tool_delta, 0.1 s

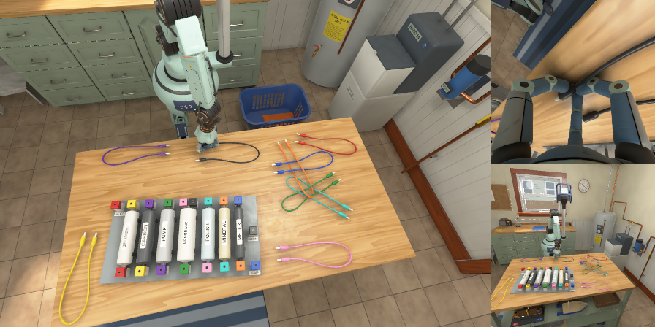R -147 937 542, -16 99 -3, 48 5 -88, 9, tips 0 -15 133, 8 7 131, -4 10 130. Base. Camera 937, 4 90 44, 100 -4 0

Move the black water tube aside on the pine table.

R500500500500500500491t500512493i490492491m507493493
